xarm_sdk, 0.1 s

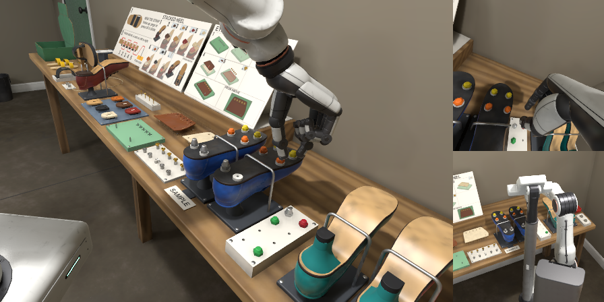R 572 329 169, -1 -1 -100, 94 35 -1, 7, tips 21 46 177, 22 87 178, 9 62 105, -14 57 94, -30 56 84. Base. Camera 458 -233 458, -4 88 -48, 100 8 6
arm.set_servo_cartesian([571.5, 328.9, 169.5, -179.2, 0.5, 110.2])
arm.set_gripper_position(45)
arm.move_thumb(21.0, 45.8, 176.9)
arm.move_index(22.0, 86.9, 178.3)
arm.move_middle(9.1, 61.6, 105.3)
arm.move_ring(-14.1, 56.7, 93.8)
arm.move_little(-30.3, 56.0, 83.7)
base.move(0.0, 0.0, 0.0)

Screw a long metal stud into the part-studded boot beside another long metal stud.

arm.set_servo_cartesian([575.8, 317.4, 165.5, -179.3, 0.1, 119.2])
arm.set_gripper_position(43)
arm.move_thumb(20.7, 46.0, 177.1)
arm.move_index(22.6, 86.6, 178.2)
arm.move_middle(9.0, 61.4, 104.7)
arm.move_ring(-14.1, 56.8, 94.0)
arm.move_little(-29.7, 55.8, 83.6)
